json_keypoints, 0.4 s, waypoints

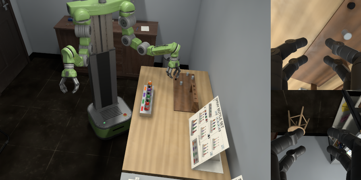R 522 -470 288, 43 -26 -87, 52 85 0, 40, tips 18 -28 146, 18 28 147, -18 28 146, -18 -28 146. L 540 395 128, 14 -1 -99, 7 100 0, 30, tips 18 23 147, 18 -23 146, -18 -23 147, -18 23 147. Base. Camera 1704 -650 1254, -66 38 -65, 49 87 2
{"right": {"points": [470.5, -438.8, 392.3, 506.2, -495.3, 288.2, 537.5, -444.0, 288.4], "thumb": [18.4, -28.0, 146.5], "index": [18.4, 28.1, 146.6], "middle": [-18.4, 28.5, 146.3], "ring": [-18.4, -28.1, 146.3]}, "left": {"points": [524.0, 395.9, 247.0, 542.2, 419.9, 128.1, 538.6, 370.1, 128.0], "thumb": [18.5, 23.3, 146.8], "index": [18.4, -22.6, 146.2], "middle": [-18.4, -22.8, 146.8], "ring": [-18.4, 22.9, 146.5]}, "base": [0.0, 0.0, 0.000]}

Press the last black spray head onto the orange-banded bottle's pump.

{"right": {"points": [470.3, -438.2, 392.7, 505.8, -494.8, 288.6, 537.4, -443.3, 288.8], "middle": [-18.4, 28.3, 146.3], "ring": [-18.4, -27.9, 146.3]}, "left": {"points": [489.6, 479.0, 192.1, 513.7, 495.6, 73.1, 495.4, 449.2, 73.4], "thumb": [18.5, 23.4, 146.8], "index": [18.4, -23.1, 146.4], "middle": [-18.4, -22.9, 146.7], "ring": [-18.4, 22.3, 146.5]}, "base": [0.0, -0.1, 0.000]}
